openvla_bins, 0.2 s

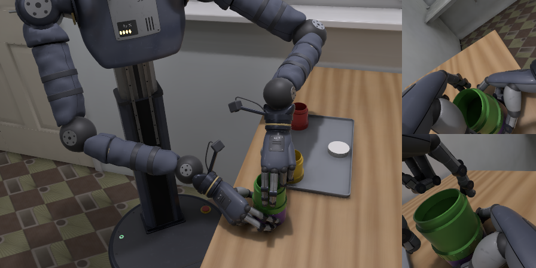R 166 190 1029, 87 28 40, 20 56 -81, 74, tips 15 2 125, 23 91 126, 6 91 125, -10 43 56, -22 42 51. L 163 125 982, 7 81 59, 16 -59 79, 88, tips 15 5 124, 23 -98 126, 6 -98 125, -10 -41 66, -22 -39 60. Base. Camera 792, -8 -81 -59

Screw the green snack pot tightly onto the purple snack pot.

128 128 128 128 128 128 158 128 128 128 128 128 128 128 128 128 128 128 128 128 128 128 129 128 128 122 67 82 234 128 128 128 128 128 128 128 128 128 128 128 128 128 128 128 128 128 128
